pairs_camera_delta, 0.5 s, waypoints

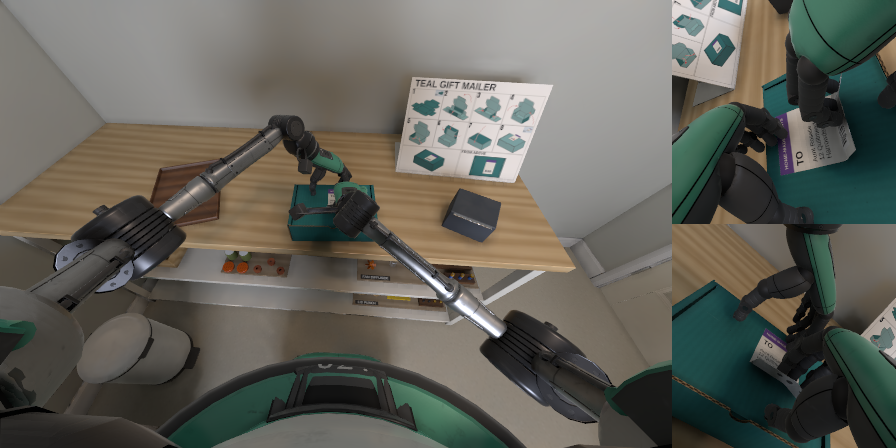R 15 -32 592, -1 41 91, -1 -91 41, 31, tips 15 28 125, 20 74 124, 4 74 127, -13 68 122, -27 66 110. L -21 -100 654, -10 58 81, -95 18 -24, 76, tips 15 -2 124, 22 -93 125, 5 -93 125, -13 -92 122, -28 -93 108. Base. Head 2 50. Camera 561, 0 -60 -80

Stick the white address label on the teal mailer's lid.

R: position x=-1 y=+3 z=+0 rotation rx=-0.3 ry=+0.1 rz=+0.2 grip=-16 thumb thumb_x=+0 thumb_y=+1 thumb_z=+0 index index_x=+0 index_y=-14 index_z=-1 middle middle_x=+0 middle_y=-16 middle_z=-5 ring ring_x=+2 ring_y=-3 ring_z=-1 little little_x=+0 little_y=+0 little_z=+0 | L: position x=-4 y=+4 z=+6 rotation rx=-0.3 ry=-1.5 rz=+0.5 grip=+1 thumb thumb_x=+0 thumb_y=+0 thumb_z=+0 index index_x=-2 index_y=+0 index_z=+0 middle middle_x=-2 middle_y=+0 middle_z=+1 ring ring_x=+0 ring_y=+0 ring_z=+0 | base forward=+0 left=+0 turn_left=+0.0
